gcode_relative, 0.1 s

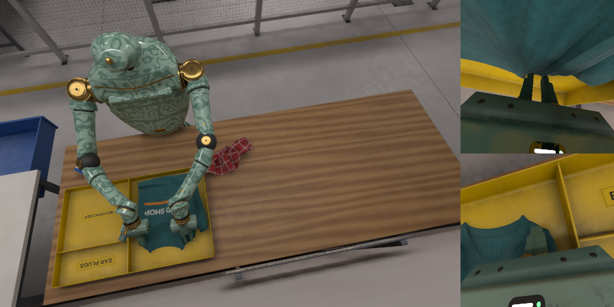R 708 -123 23, 60 2 -80, 1 -100 -2, 0. L 728 88 23, 59 -1 -81, 0 100 -1, 16. Base. Camera 852 290 1137, -42 5 -91, 18 98 -3

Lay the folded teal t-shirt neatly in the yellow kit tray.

T1 G91 G1 X0.0 Y0.0 Z0.0 A0.0 B0.0 C0.0 S3.6
T2 G91 G1 X-0.3 Y-0.6 Z2.0 A0.0 B0.0 C0.0 S19.2
